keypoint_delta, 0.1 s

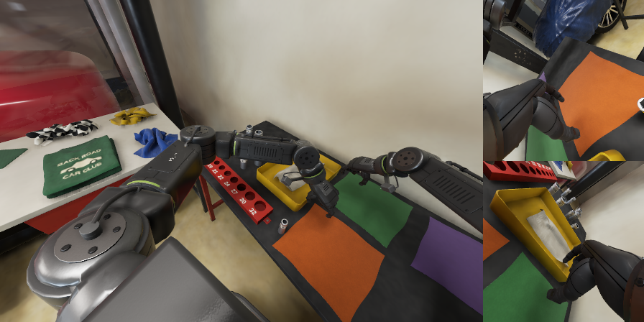R 414 464 393, 20 97 16, -63 0 78, 37, tips 13 5 104, 12 73 105, 6 37 62, -9 34 55, -18 33 50. L 248 469 271, 14 98 11, -63 1 78, 37, tips 12 -5 105, 13 -73 105, 5 -36 62, -8 -34 55, -18 -32 50. Base. Head 36 44. Camera 600, 0 69 72, 100 0 0

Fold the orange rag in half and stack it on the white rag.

R501502493502501497497501504t499500500i500499500m500499500r500500500l500500500 L501503493502499496496499503t500500500i500500500m500500500r500500500l500500500 B500500500
